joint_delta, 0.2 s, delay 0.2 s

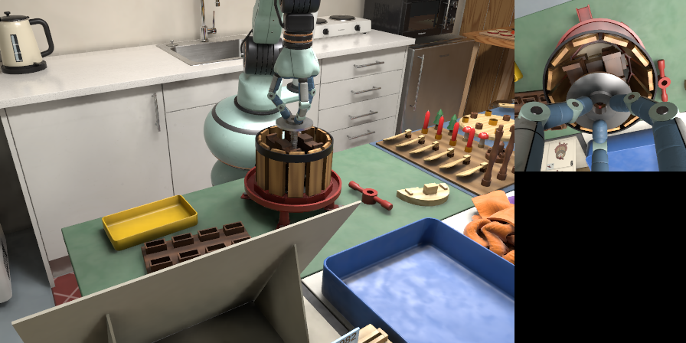R joints 27 10 96 5 66 -71, 407 -207 229, 0 0 -100, 74 67 0, 24, tips 0 -19 144, 18 10 145, -19 10 145. Torso joints 243. Base. Camera 1138 -778 576, -74 48 -47, 54 84 -1

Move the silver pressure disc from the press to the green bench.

R428427552490519737485t500519489i473485481m527485481 B500500500
